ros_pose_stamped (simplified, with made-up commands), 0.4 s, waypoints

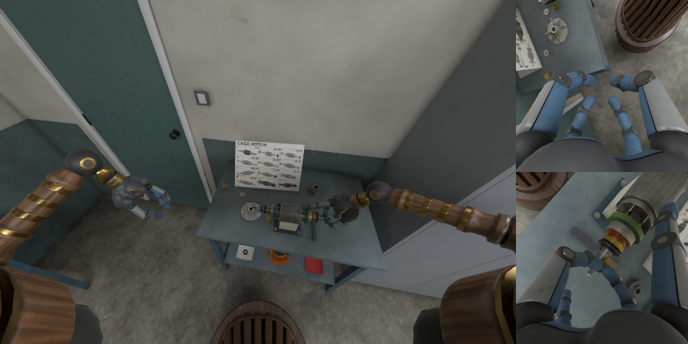R 546 -331 128, 16 43 -89, 98 -18 8, 2, tips 0 -10 163, 126 0 173, 2 11 163, -121 0 175. L 493 399 286, 0 -42 -91, -96 -25 12, 43, tips 0 31 179, 31 0 179, 0 -31 179, -32 0 179. Base. Head 0 46. Camera 114 1 896, 69 0 -72, 0 -100 0
right_pose: {position: {x: 0.5463, y: -0.3309, z: 0.1281}, orientation: {x: -0.742, y: -0.628, z: -0.203, w: 0.116}}
right_gripper: {position: 0.0017}
right_thumb: {thumb_x: 0.0000, thumb_y: -0.0102, thumb_z: 0.1628}
right_index: {index_x: 0.1257, index_y: -0.0003, index_z: 0.1731}
right_middle: {middle_x: 0.0023, middle_y: 0.0111, middle_z: 0.1629}
right_ring: {ring_x: -0.1208, ring_y: 0.0001, ring_z: 0.1746}
left_pose: {position: {x: 0.4931, y: 0.3994, z: 0.2856}, orientation: {x: 0.781, y: -0.586, z: 0.130, w: 0.174}}
left_gripper: {position: 0.0433}
left_thumb: {thumb_x: 0.0000, thumb_y: 0.0315, thumb_z: 0.1790}
left_index: {index_x: 0.0312, index_y: 0.0002, index_z: 0.1788}
left_middle: {middle_x: 0.0004, middle_y: -0.0314, middle_z: 0.1786}
left_ring: {ring_x: -0.0315, ring_y: -0.0001, ring_z: 0.1787}
base: {forward: 0.0000, left: 0.0000, turn_left: 0.000}
head: {pan: -0.002, tilt: 0.804}

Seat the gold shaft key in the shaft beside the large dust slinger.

right_pose: {position: {x: 0.5450, y: -0.3365, z: 0.1400}, orientation: {x: -0.742, y: -0.628, z: -0.203, w: 0.117}}
right_gripper: {position: 0.0001}
right_thumb: {thumb_x: 0.0000, thumb_y: -0.0068, thumb_z: 0.1611}
right_index: {index_x: 0.1317, index_y: -0.0003, index_z: 0.1686}
right_middle: {middle_x: -0.0023, middle_y: 0.0042, middle_z: 0.1586}
right_ring: {ring_x: -0.1215, ring_y: 0.0001, ring_z: 0.1747}
left_pose: {position: {x: 0.4936, y: 0.3992, z: 0.2857}, orientation: {x: 0.781, y: -0.586, z: 0.130, w: 0.174}}
left_gripper: {position: 0.0438}
left_thumb: {thumb_x: 0.0000, thumb_y: 0.0317, thumb_z: 0.1791}
left_index: {index_x: 0.0315, index_y: 0.0002, index_z: 0.1789}
left_middle: {middle_x: 0.0004, middle_y: -0.0318, middle_z: 0.1787}
left_ring: {ring_x: -0.0319, ring_y: -0.0001, ring_z: 0.1785}
base: {forward: 0.0001, left: 0.0000, turn_left: 0.000}
head: {pan: -0.004, tilt: 0.807}
